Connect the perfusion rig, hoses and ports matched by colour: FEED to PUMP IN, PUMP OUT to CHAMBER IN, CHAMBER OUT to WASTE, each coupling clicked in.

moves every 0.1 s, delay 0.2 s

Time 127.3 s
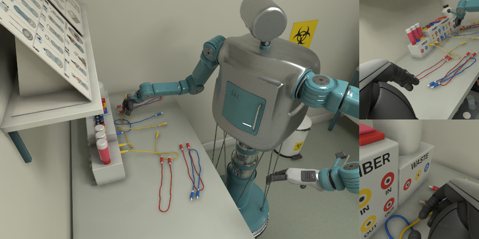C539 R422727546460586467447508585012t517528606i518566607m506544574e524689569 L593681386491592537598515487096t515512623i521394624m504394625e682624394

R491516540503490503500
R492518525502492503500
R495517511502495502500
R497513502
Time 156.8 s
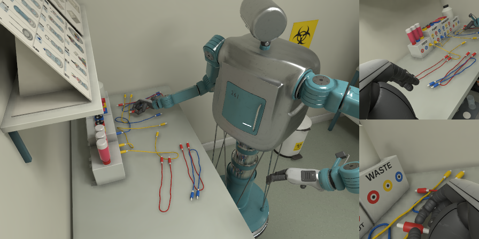C539 R433736556423549459453500588003t518532608i518556609m506544571e548692568 L593681386491592537598515487096t515512623i521394624m504394625e682624394

R500500500m500500497
hold
R500506500m500500497
R500515500
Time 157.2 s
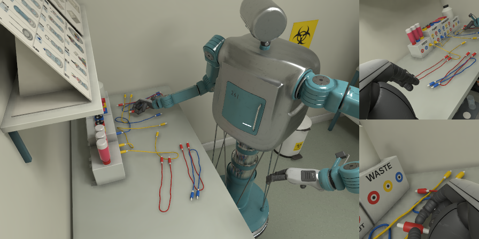C539 R432736556423549459453500588003t518532608i518556610m506544566e548692568 L593681386491592537598515487096t515512623i521394624m504394625e682624394

R499519500m500501497
R500517500
R500510500
hold
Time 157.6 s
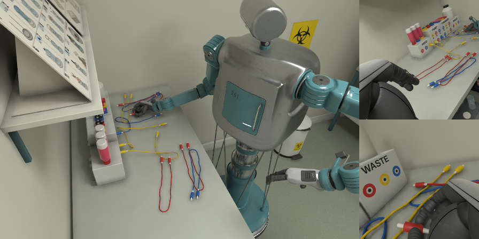C539 R432742555423549458452500588003t519532608i518556610m506545563e548695563 L593681386491592537598515487096t515512623i521394624m504394625e682624394

Rt499507496i502490495
Rt499508495i502489494
Rt500510495i503488493
Rt500511494i503486492
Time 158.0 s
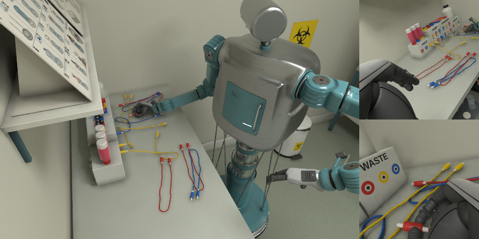C539 R432742556423549459453500588003t519532607i518556610m506545563e547695562 L593681386491592537598515487096t515512623i521394624m504394625e682624394

R501504500i503488492m500500501
Rt499505497i501496495m500501503
Rt499499498i500506497m500499509
Rt499495500i499510498m500499507
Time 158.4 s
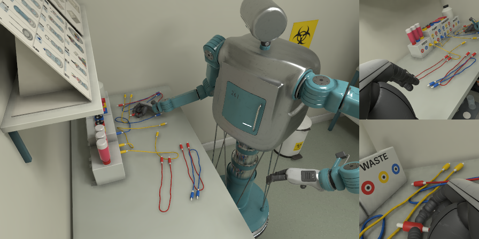C539 R432742555423549459453500588003t519533607i518556609m506545563e547695562 L593681386491592537598515487096t515512623i521394624m504394625e682624394

Ri499510500m500500506
Rt499496500i499506500m500500505
R501502502t500499499i500501500m500500505
R503499503m500501506
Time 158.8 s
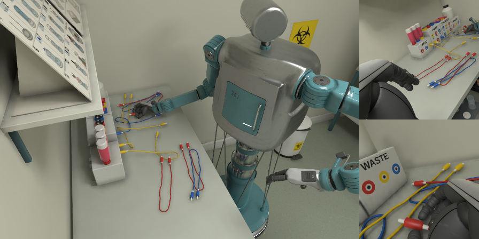C539 R432742555423549459453499588012t518528607i517566608m506543569e548695562 L593681386491592537598515487096t515512623i521394624m504394625e682624394

R506495504t500501500m500501507
R509489505m500502506
R509487505m500502504
R507488504m500501500
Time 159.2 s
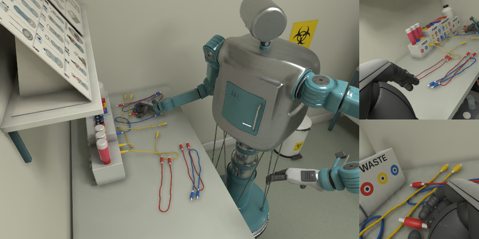C539 R435740557423549459453500588011t518528606i518566607m506543577e550694565 L593681386491592537598515487096t515512623i521394624m504394625e682624394

R505493503m500500498
hold
R500499500m500500498
Rm500499498
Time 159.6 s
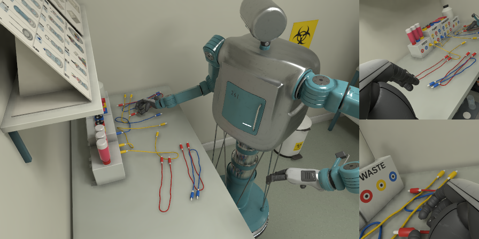C539 R437737558423549459453500588011t518529606i518566607m506544576e553692568 L593681386491592537598515487096t515512623i521394624m504394625e682624394

hold
hold
R499499501503499495500e492490518
R498499501507497489500
R496499502512495480500
